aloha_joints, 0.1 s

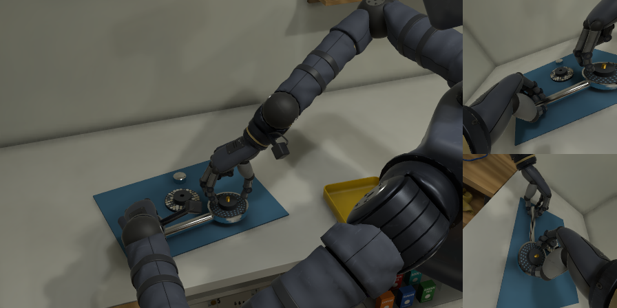R joints 94 25 -114 108 53 -43 59, 499 20 60, 0 0 -100, 72 70 0, 49, tips 15 15 124, 24 79 125, 6 79 126, -10 40 61, -22 40 54. L joints 36 51 -49 98 72 -35 7, 568 168 26, 7 -42 -91, -87 41 -26, 13, tips 15 -31 124, 22 -58 125, 3 -60 124, -13 -60 121, -28 -56 109. Torso joints 656. Base. Camera -128 863 926, 48 -65 -58, -80 -60 0
[0.621, 0.890, -0.854, 1.719, 1.257, -0.603, 0.131, 0.13, 0.015, -0.031, 0.124, 0.022, -0.058, 0.125, 0.003, -0.060, 0.124, -0.013, -0.060, 0.121, -0.028, -0.056, 0.109, 1.648, 0.429, -1.985, 1.878, 0.931, -0.743, 1.023, 0.51, 0.015, 0.015, 0.124, 0.024, 0.079, 0.125, 0.006, 0.079, 0.126, -0.010, 0.040, 0.061, -0.022, 0.040, 0.054, 0.656, 0.000, 0.000, 0.000]

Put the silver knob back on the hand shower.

[0.618, 0.886, -0.847, 1.716, 1.251, -0.609, 0.134, 0.00, 0.018, -0.060, 0.112, 0.021, -0.046, 0.120, 0.004, -0.047, 0.117, -0.013, -0.057, 0.121, -0.028, -0.056, 0.109, 1.682, 0.433, -1.972, 1.857, 1.012, -0.737, 0.962, 0.51, 0.015, 0.015, 0.124, 0.024, 0.079, 0.125, 0.006, 0.080, 0.126, -0.010, 0.040, 0.062, -0.021, 0.039, 0.059, 0.655, 0.000, 0.000, 0.000]
